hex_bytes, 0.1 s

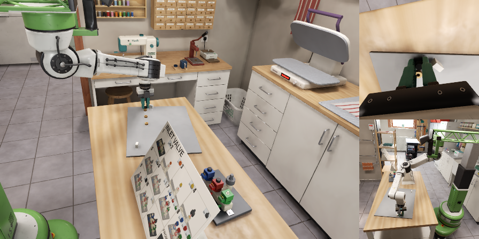R -160 745 1317, 0 100 -1, 93 0 37, 18. Base. Camera 769, 4 53 85, 100 -7 0

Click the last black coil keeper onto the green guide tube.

7EB80475680580D80EFF6800800800
